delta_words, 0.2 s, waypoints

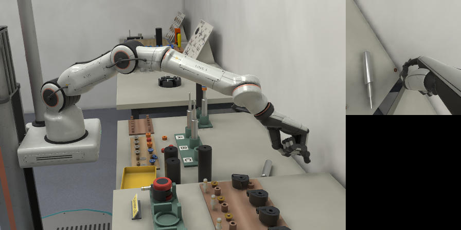R 357 606 1127, 10 95 -28, 94 1 35, 0, tips 46 111 134, 41 156 172, 8 57 91, -14 53 83, -31 53 77. Base. Camera 701, -1 35 94, 100 3 0

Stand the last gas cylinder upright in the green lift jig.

R right 6 up 2 near 1 tipnear 7 ccw 5 tipright 1t500500500i500500500m500499501r500500499l500500500 B500500500
